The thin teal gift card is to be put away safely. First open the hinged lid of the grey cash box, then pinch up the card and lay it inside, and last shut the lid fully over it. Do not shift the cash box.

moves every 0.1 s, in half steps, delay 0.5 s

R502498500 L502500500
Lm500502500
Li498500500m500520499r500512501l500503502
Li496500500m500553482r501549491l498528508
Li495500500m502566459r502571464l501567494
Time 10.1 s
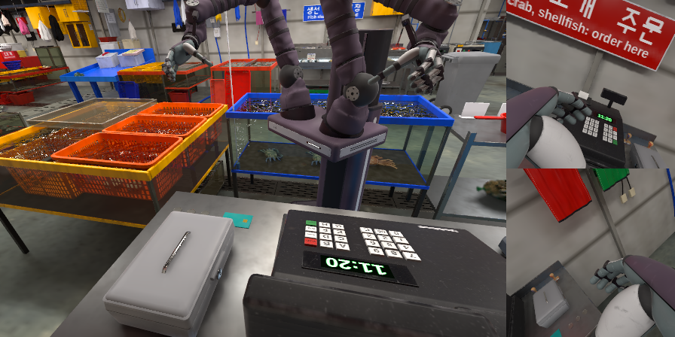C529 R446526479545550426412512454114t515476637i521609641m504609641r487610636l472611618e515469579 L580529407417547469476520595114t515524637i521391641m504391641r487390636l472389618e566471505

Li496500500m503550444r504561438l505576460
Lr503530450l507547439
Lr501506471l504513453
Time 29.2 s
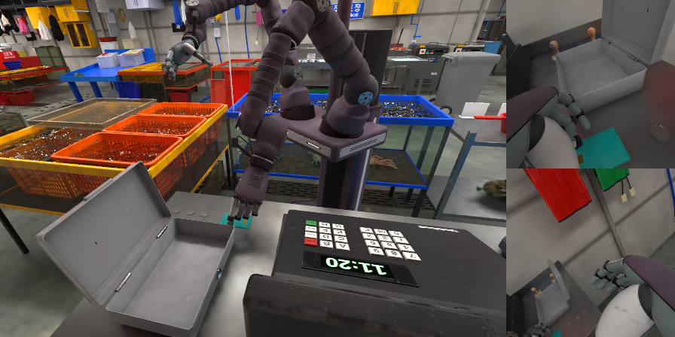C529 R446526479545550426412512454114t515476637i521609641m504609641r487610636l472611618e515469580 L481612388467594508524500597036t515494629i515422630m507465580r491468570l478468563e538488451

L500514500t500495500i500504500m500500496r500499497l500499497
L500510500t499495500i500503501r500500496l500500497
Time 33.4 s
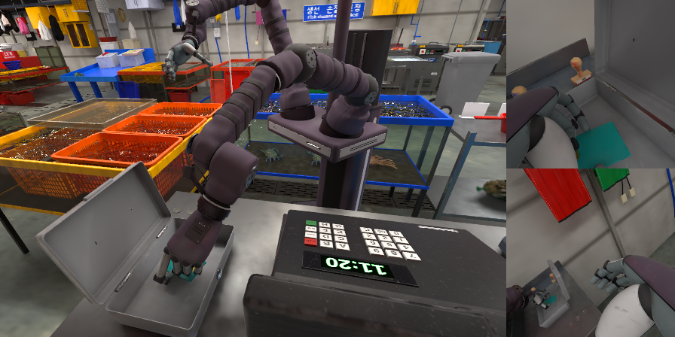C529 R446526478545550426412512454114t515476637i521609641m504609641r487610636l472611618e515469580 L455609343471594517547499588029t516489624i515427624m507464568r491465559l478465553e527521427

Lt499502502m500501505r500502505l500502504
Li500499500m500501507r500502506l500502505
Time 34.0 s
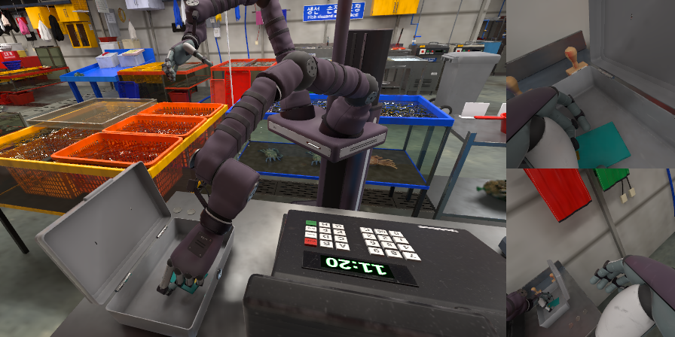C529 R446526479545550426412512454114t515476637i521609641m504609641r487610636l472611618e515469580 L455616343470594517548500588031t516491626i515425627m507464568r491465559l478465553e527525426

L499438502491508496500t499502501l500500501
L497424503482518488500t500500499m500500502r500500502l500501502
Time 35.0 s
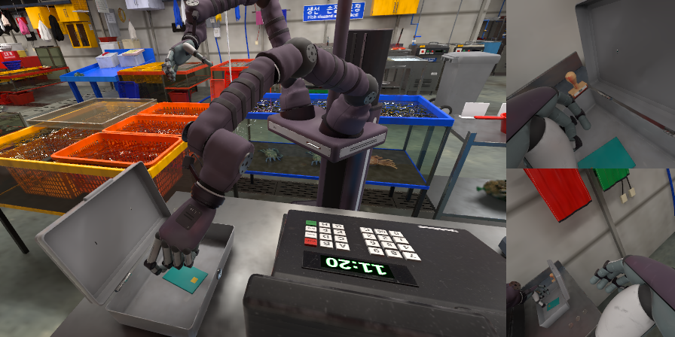C529 R446526479545550426412512454114t515476637i521609641m504609641r487610636l472611618e515469580 L455600343480598508560505580035t515494629i515422630m507465578r491468569l478468562e528516430

L474422519472532478500
L472422521472532478500
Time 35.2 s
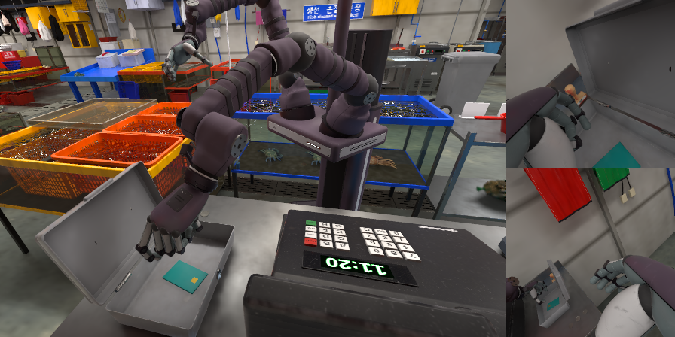C529 R446526478545550426412512454114t515476637i521609641m504609641r487610636l472611618e515469580 L454593344487599501568508573035t515494629i515422630m507465579r491468570l478468562e527513433

L471426522472532478500
L469428524472532480500
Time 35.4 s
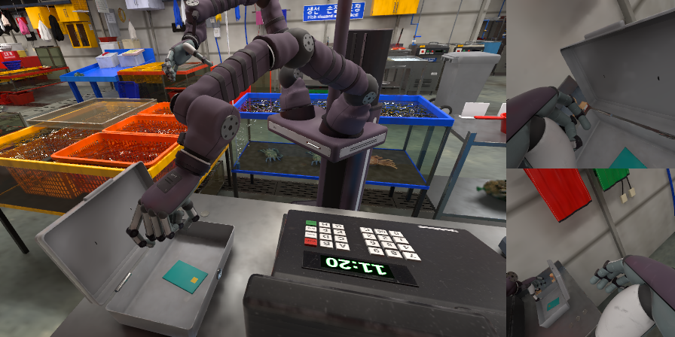C529 R446526479545550426412512454114t515476637i521609641m504609641r487610636l472611618e515469580 L452586344494600494575509565035t515494629i515422630m507465580r491468570l478468562e526511436

L465430525472530480500
L462432528472530480500
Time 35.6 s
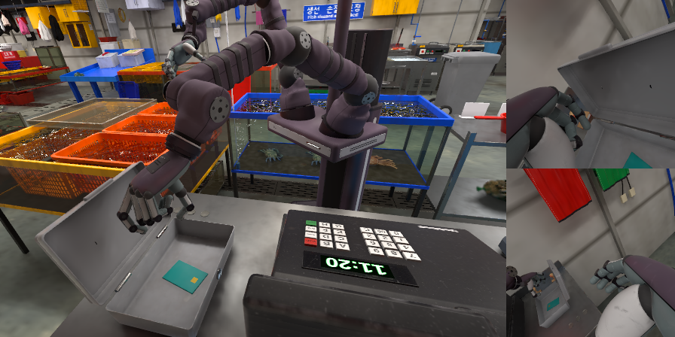C529 R446526479545550426412512454114t515476637i521609641m504609641r487610636l472611618e515469580 L450579346499599486582509557035t515494629i515422630m507465580r491468570l478468563e525510439

L455440532472532478500
L449450534472532478500
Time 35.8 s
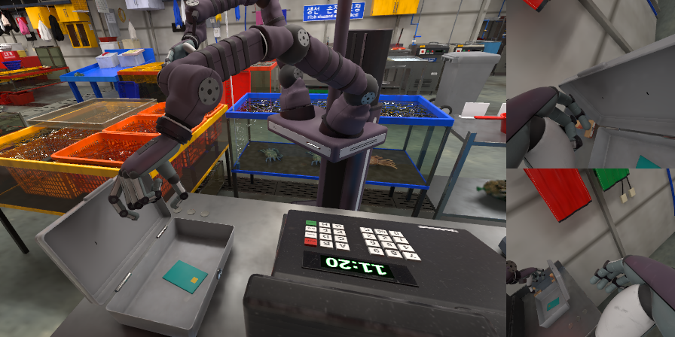C529 R446526479545550426412512454114t515476637i521609641m504609641r487610636l472611618e515469580 L448573347504597477588508548035t515494629i515422630m507465580r491468570l478468563e525509441

L441466538472532478500
L438486541472532478500
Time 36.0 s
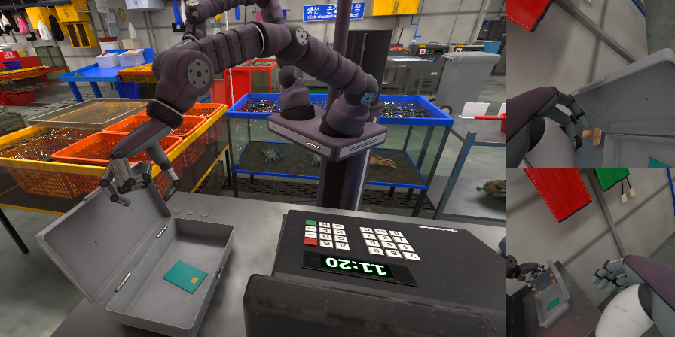C529 R446526479545550426412512454114t515476637i521609641m504609641r487610636l472611618e515469580 L445566348508594468592505538035t515494629i515422630m507465580r491468570l478468563e524509443

L440508540472532480500
L447528536472530480500
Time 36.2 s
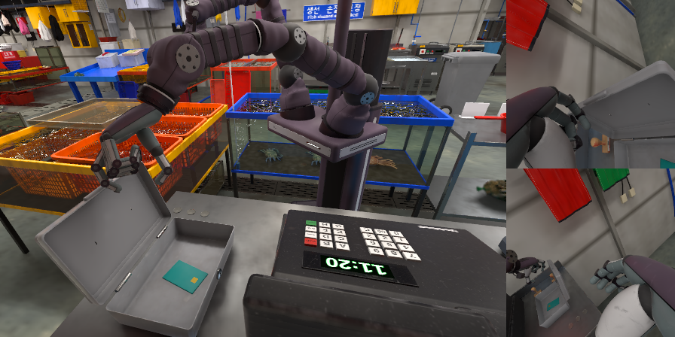C529 R446526479545550426412512454114t515476637i521609641m504609641r487610636l472611618e515469580 L441560350510591459596503529035t515494629i515422630m507465580r491468570l478468563e523509445

L469550524480522487500
L491566513487514491500
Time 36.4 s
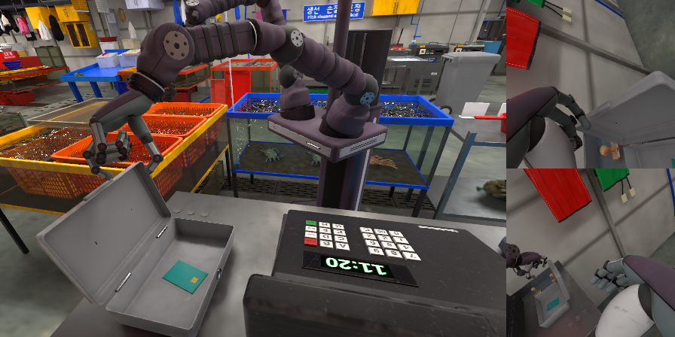C529 R446526479545550426412512454114t515476637i521609641m504609641r487610636l472611618e515469580 L437555352511586451598498519035t515494629i515422630m507465580r491468570l478468563e521511446

L509570502
L514560498498504499500
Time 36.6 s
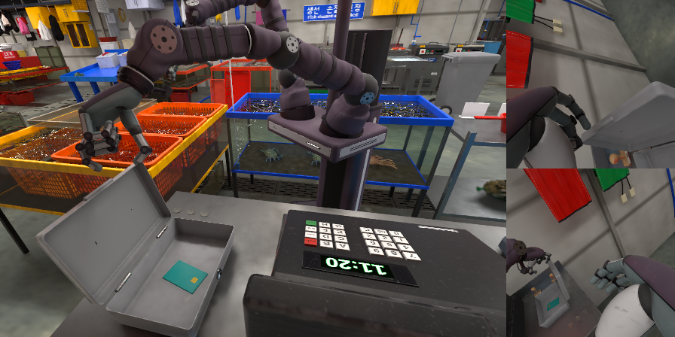C529 R446526479545550426412512454114t515476637i521609641m504609641r487610636l472611618e515469580 L431553355512581442599492510035t515494629i515422630m507465580r491468570l478468563e519515447

L512538499
hold
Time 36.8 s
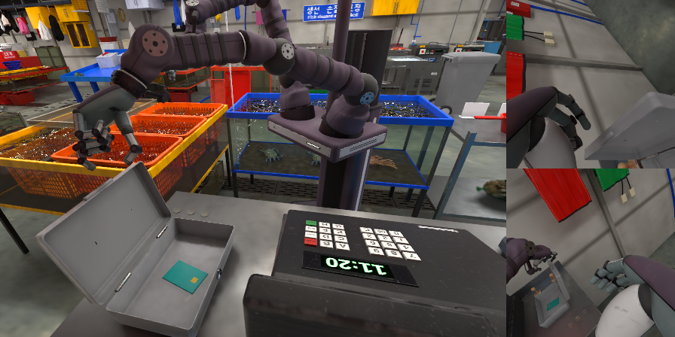C529 R445526479545550426412512454114t515476637i521609641m504609641r487610636l472611618e515469580 L426555358511575435599487501035t515494629i515422630m507465580r491468570l478468563e517519448

hold
hold
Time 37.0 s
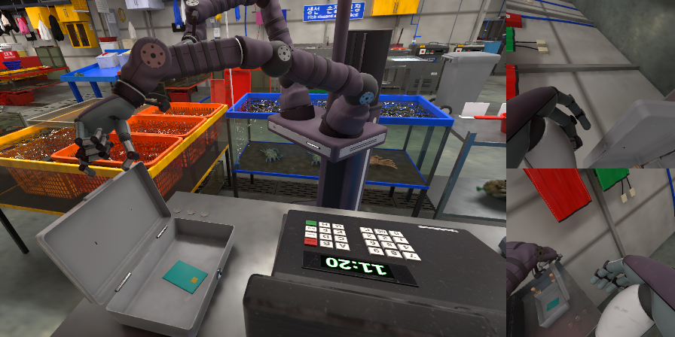C529 R445526479545550426412512454114t515476637i521609641m504609641r487610636l472611618e515469580 L424560359510571431599483497035t515494629i515422630m507465580r491468570l478468563e515519451

L518490491501500504500
L536482480501500506500e513468503
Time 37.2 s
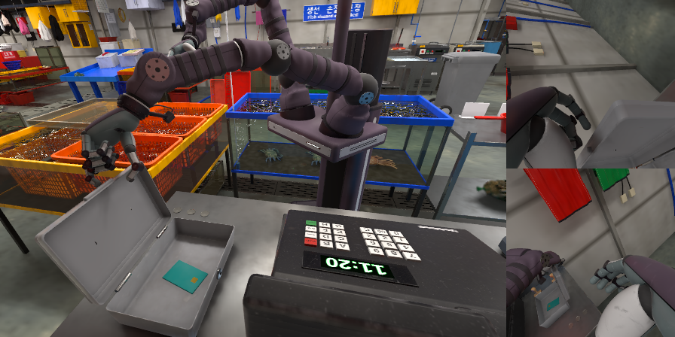C529 R446526479545550426412512454114t515476637i521609641m504609641r487610636l472611618e515469580 L425565359510571430598482496035t515494629i515422630m507465580r491468570l478468563e515518453

L554476468502500508500e524452498
L566474458502500508500
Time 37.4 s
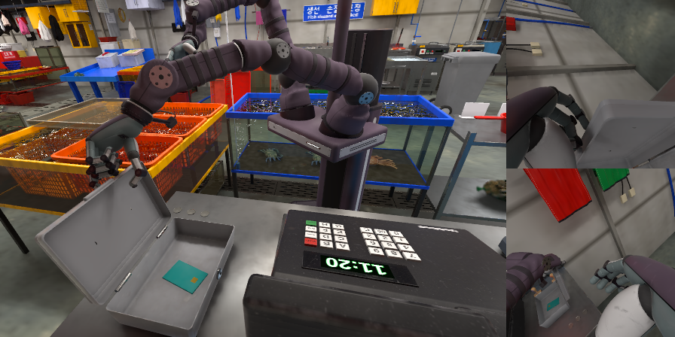C529 R446526479545550426412512454114t515476637i521609641m504609641r487610636l472611618e515469580 L425568359510571430598482496035t515494629i515422630m507465580r491468570l478468563e515518453

L573482448502498510500i500501499
L575492446503498512500
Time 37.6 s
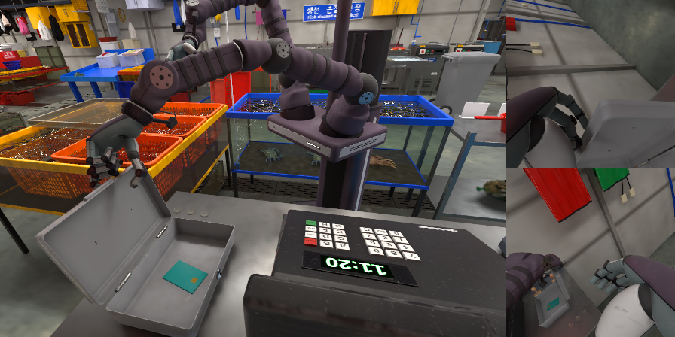C529 R445526479545550426412512454114t515476637i521609641m504609641r487610636l472611618e515469580 L426568359510571430598482496035t515494629i515422630m507465580r491468570l478468563e515518453

L576510452503498514500
L578522459503498514500
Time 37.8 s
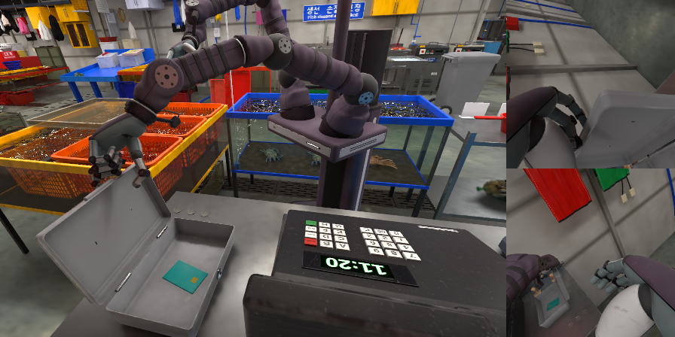C529 R445526479545550426412512454114t515476637i521609641m504609641r487610636l472611618e515469580 L429567357508571430599484495036t515494629i515421630m507465580r491468570l478468563e516515454

L573526469503492522500
L561526474504484532500
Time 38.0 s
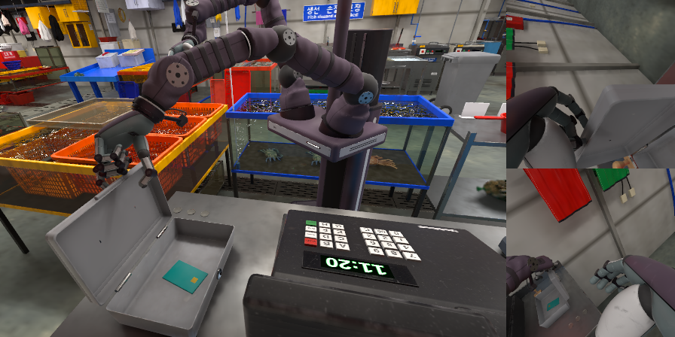C529 R445526479545550426412512454114t515476637i521609641m504609641r487610636l472611618e515469580 L434565353506572430599487495036t515494629i515421630m507465580r491468570l478468563e519510453

L554526478504478538500
L551528481504476540500
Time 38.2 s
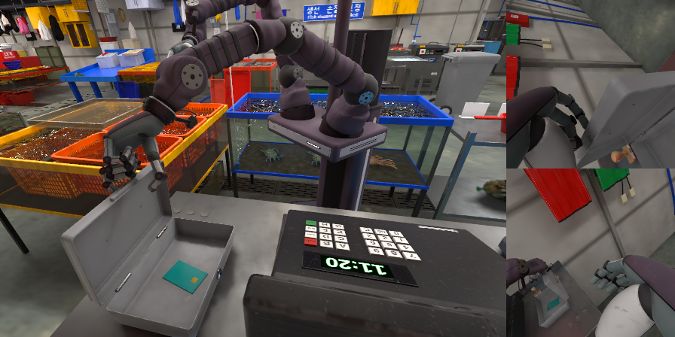C529 R446526479545550426412512454114t515476637i521609641m504609641r487610636l472611618e515469580 L439564350505572431599490496036t515494629i515421630m507465580r491468570l478468563e523505451

L551528481505476542500
L549532483505478542500
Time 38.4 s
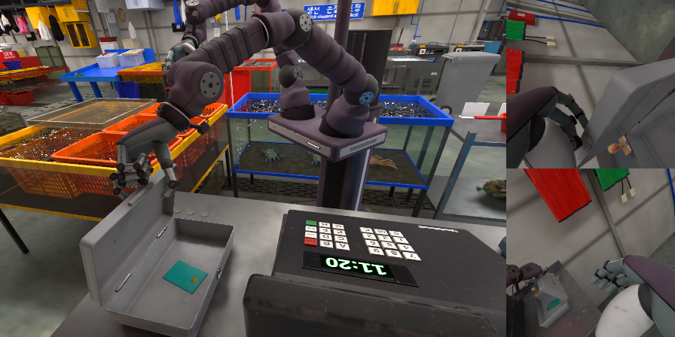C529 R446526479545550426412512454114t515476637i521609641m504609641r487610636l472611618e515469580 L447567345501573432600495496035t515494629i515422629m507465580r491468570l478468563e527500448

L547534484505478542500
L544536485502478541500t499500500
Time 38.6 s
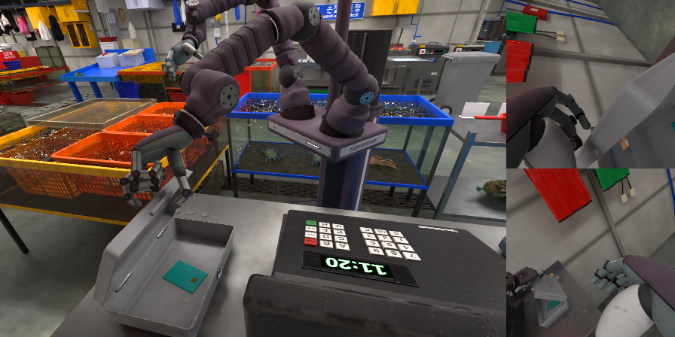C529 R446526479545550426412512454114t515476637i521609641m504609641r487610636l472611618e515469580 L452569343497574433600506502036t515494629i515422629m507465580r491468570l478468563e532496446

L540536488503476543500
L538540488503476543500
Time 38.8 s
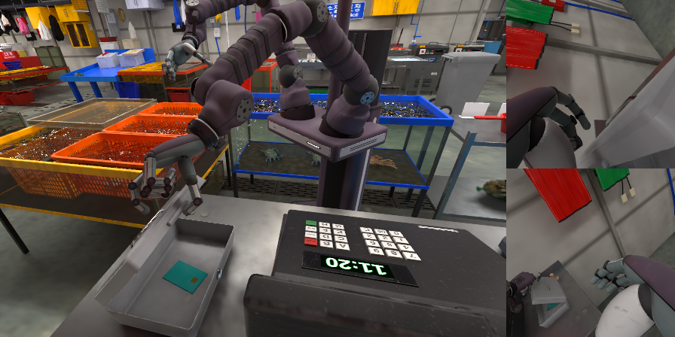C529 R446526479545550426412512454114t515476637i521609641m504609641r487610636l472611618e515469580 L456572341493574433598518509036t515494629i515422629m507465580r491468570l478468563e536494443

L537542491505478542500
L535546491505478542500
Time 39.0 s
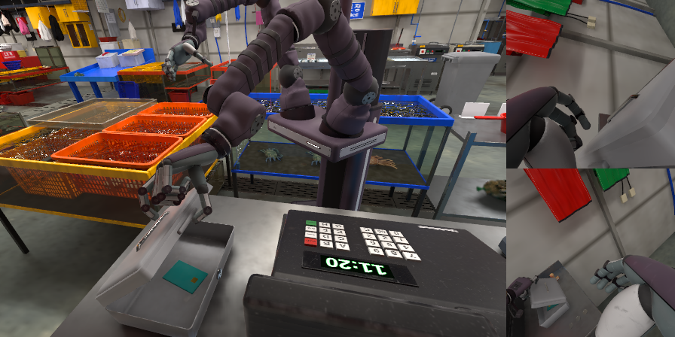C529 R446526479545550426412512454114t515476637i521609641m504609641r487610636l472611618e515469580 L460575340488574433594530516036t515494629i515422629m507465580r491468570l478468563e542492438

L531550492505478542500
L529552493504476540500t500499499
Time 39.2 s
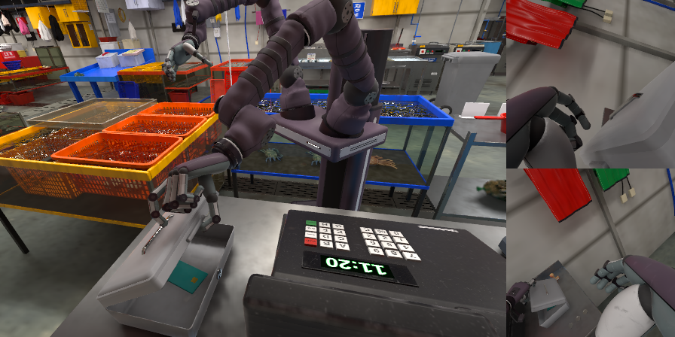C529 R446526478545550426412512454114t515476637i521609641m504609641r487610636l472611618e515469580 L464578338484572433588541523036t515495629i515422629m507465580r491468570l478468563e547492431

L525552494502476541500
L522552497502478539500
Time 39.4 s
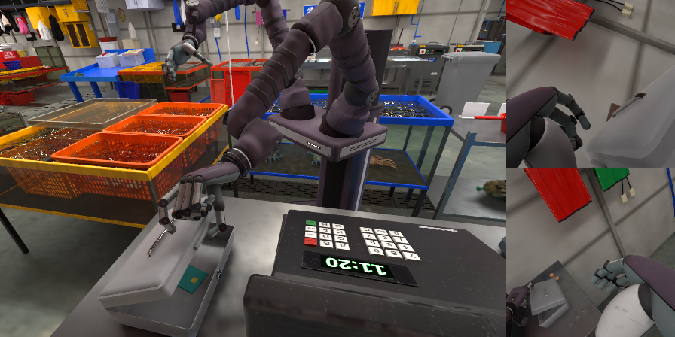C529 R446526478545550426412512454114t515476637i521609641m504609641r487610636l472611618e515469580 L466581337480571432582550528036t515495629i515422629m507465580r491468570l478468563e550493427

L516546498502482532500t500498500
L512536499502488522500
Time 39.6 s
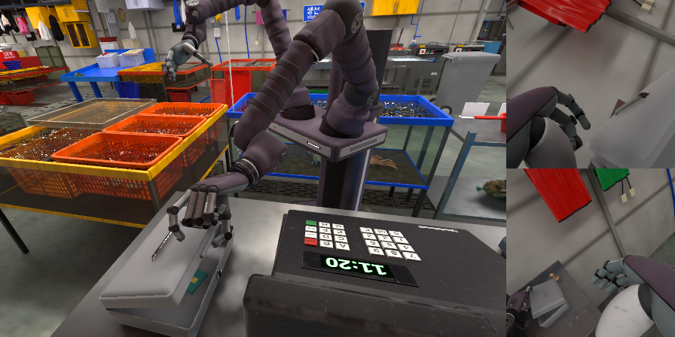C529 R446526478545550426412512454114t515476637i521609641m504609641r487610636l472611618e515469580 L469586336475569432570562536036t515495629i515422629m507465580r491468570l478468563e551496423

L506520500
hold
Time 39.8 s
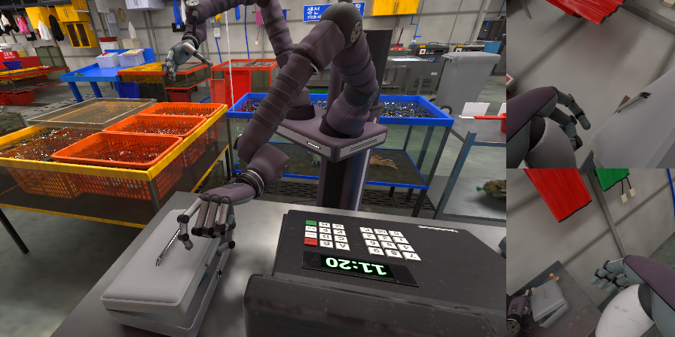C529 R446526478545550426412512454114t515476637i521609641m504609641r487610636l472611618e515469580 L472591335471566431559569541036t515495629i515422629m507465580r491468570l478468563e550500420

L502502501500498500500
hold
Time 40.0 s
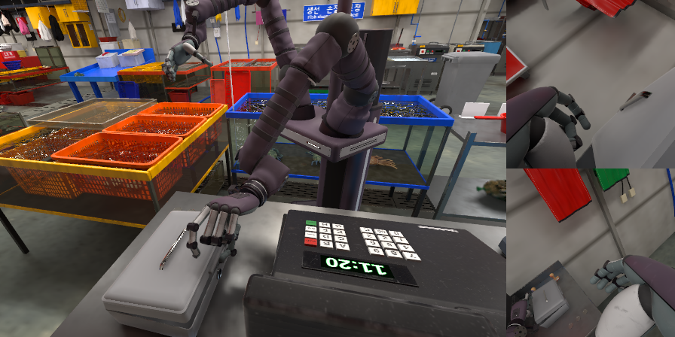C529 R446526478545550426412512454114t515476637i521609641m504609641r487610636l472611618e515469580 L473596335468563429548575545036t515495628i515422629m507465580r491468570l478468563e548505418

Lt500501500
L505498503
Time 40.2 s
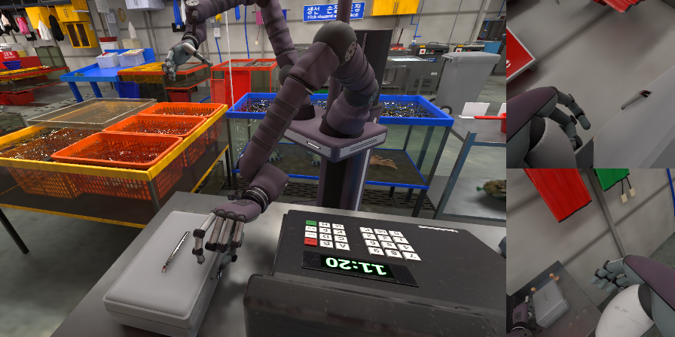C529 R446526478545550426412512454114t515476637i521609641m504609641r487610636l472611618e515469580 L474599335467561428541578547036t515494629i515422629m507465580r491468570l478468563e547509416

L517494510
L529486517
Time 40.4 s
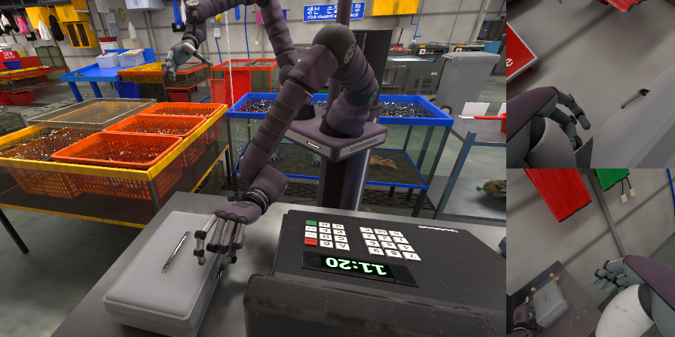C529 R446526478545550426412512454114t515476637i521609641m504609641r487610636l472611618e515469580 L474599335466561428540578547035t515493629i515422629m507465580r491468570l478468563e546510415

L538466527
L538444534
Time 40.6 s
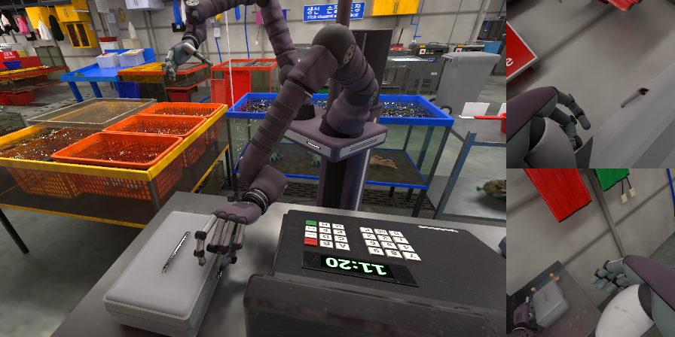C529 R446526478545550426412512454114t515476637i521609641m504609641r487610636l472611618e515469580 L474599335467561428540578548035t515493629i515422629m507465580r491468570l478468563e546511416

L536422543
L535408549t500502504i500494509
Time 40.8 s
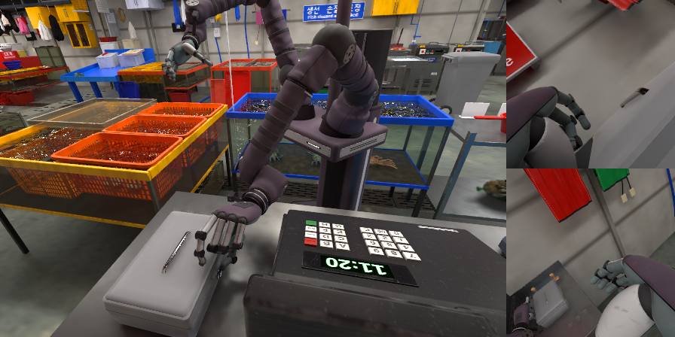C529 R446526478545550426412512454114t515476637i521609641m504609641r487610636l472611618e515469580 L474599335467561428540578548035t515494629i515422629m507465580r491468570l478468563e546511416

L537406557t500504508
L539412564t500505507
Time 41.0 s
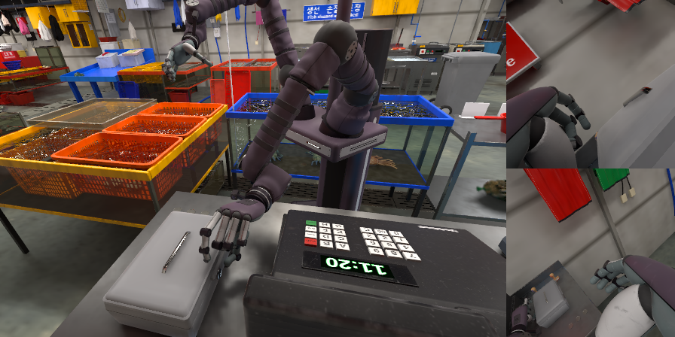C529 R446526478545550426412512454114t515476637i521609641m504609641r487610636l472611618e515469580 L477598336467561428540578548035t515494629i515422629m507465580r491468570l478468563e547509416

L539422573t500510507i500492504
L538432577t501504503i500496502
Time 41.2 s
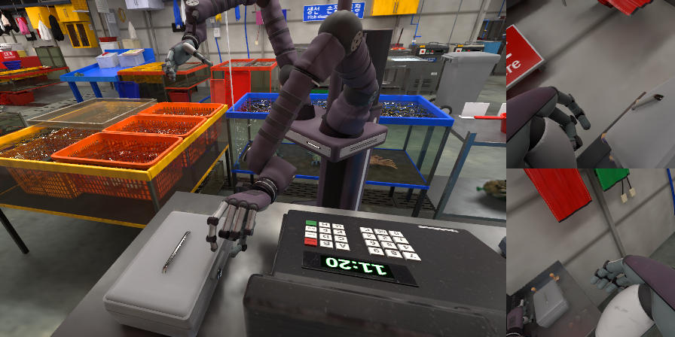C529 R446526478545550426412512454114t515476637i521609641m504609641r487610636l472611618e515469580 L480593340467561428540578548035t515494629i515422629m507465580r491468570l478468563e550504417

L535442572t500511502i500489501
L530454560t501509500
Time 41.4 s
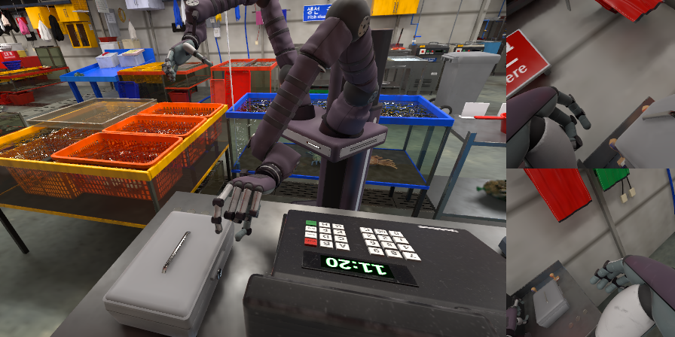C529 R446526478545550426412512454114t515476637i521609641m504609641r487610636l472611618e515469580 L483585344467561428540578548039t515495631i515418635m507465580r491468570l478468563e554497420

L518472539t501509500i500493500
L509486518t500504500
